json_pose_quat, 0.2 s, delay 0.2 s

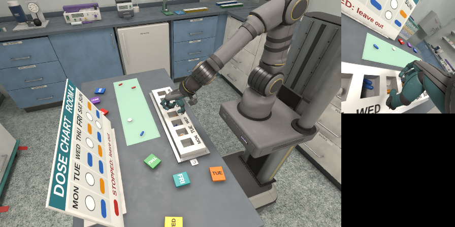R 436 -40 47, 0 0 -100, 76 -65 0, 23, tips 14 14 91, 14 62 91, 6 36 59. Base. Camera 607 486 536, -22 -71 -67, -95 31 -2
{"arm": {"position": [0.436, -0.040, 0.047], "rotation": [0.001, -0.908, -0.419, 0.000], "gripper": 0.023, "thumb": [0.014, 0.014, 0.091], "index": [0.014, 0.062, 0.091], "middle": [0.006, 0.036, 0.059]}, "base": [0.000, 0.000, 0.000]}

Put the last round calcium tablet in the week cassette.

{"arm": {"position": [0.529, -0.067, 0.075], "gripper": 0.024, "thumb": [0.013, 0.014, 0.091], "index": [0.014, 0.064, 0.091], "middle": [0.005, 0.036, 0.061]}}
